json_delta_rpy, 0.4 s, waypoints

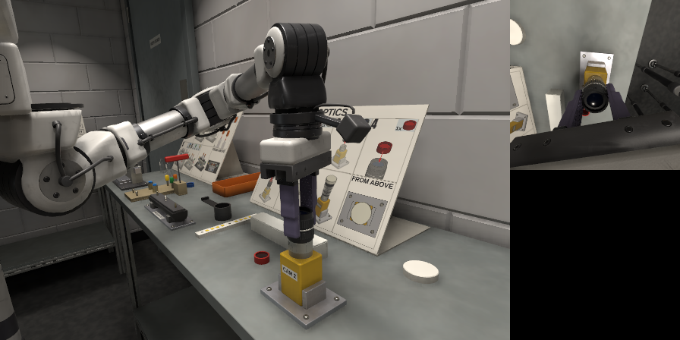R 521 -256 122, 0 0 -100, -95 -32 0, 37. Base. Camera 249 -555 289, 55 81 -22, 82 -57 -6

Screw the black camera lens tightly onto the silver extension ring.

{"arm": {"position": {"x": 0.0, "y": 0.3, "z": 1.7}, "rotation": {"roll": 0.1, "pitch": -0.1, "yaw": -0.8}, "grip": 0.46}, "base": {"forward": -0.3, "left": 0.4, "turn_left": 0.0}}
